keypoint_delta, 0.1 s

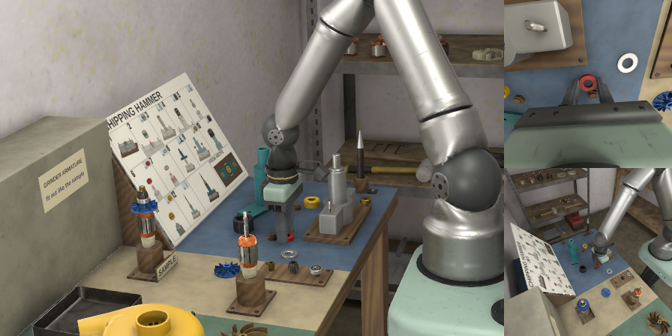R 22 743 1592, 0 100 0, -37 0 -93, 33. Camera 757, -2 35 94, 100 7 0

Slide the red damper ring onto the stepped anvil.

R500486500496500491504500509
